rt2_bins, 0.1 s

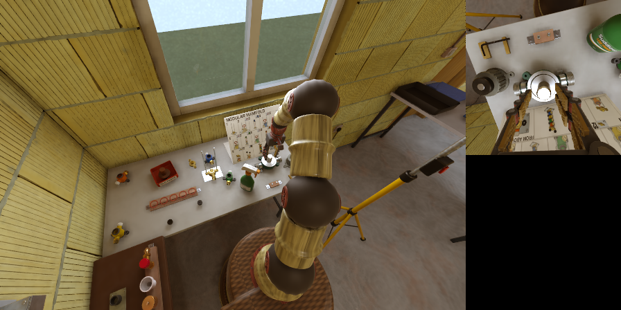R 556 -297 115, 1 -1 -100, 18 98 0, 54. Base. Camera 49 159 945, 57 -23 -79, -38 -93 0

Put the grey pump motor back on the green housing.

0 126 120 132 128 128 139 73 128 128 128
